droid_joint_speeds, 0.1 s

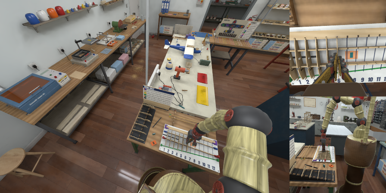R joints -7 25 46 95 -2 18 -7, 477 55 57, -6 -2 -100, 27 -96 0, 2. Torso joints 415. Base. Camera 41 237 1040, 51 36 -78, 58 -82 0

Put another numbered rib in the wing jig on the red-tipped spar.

[-0.03, -0.02, 0.08, 0.03, -0.14, -0.21, 0.16, 1.00, 0.000, 0.000, 0.000, 0.00]
